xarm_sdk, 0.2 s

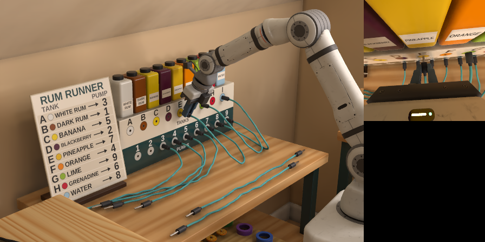R 728 -59 164, 48 -5 -88, -11 -99 0, 15. Base. Camera -349 1429 799, 56 -76 -34, -80 -59 -1
arm.set_servo_cartesian([727.8, -58.8, 164.1, 179.9, -28.9, -6.1])
arm.set_gripper_position(112)
base.move(0.0, 0.0, 0.0)

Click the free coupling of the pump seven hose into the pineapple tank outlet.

arm.set_servo_cartesian([743.1, -60.3, 164.3, 180.2, -29.7, -6.6])
arm.set_gripper_position(0)
base.move(0.1, 0.0, 0.0)
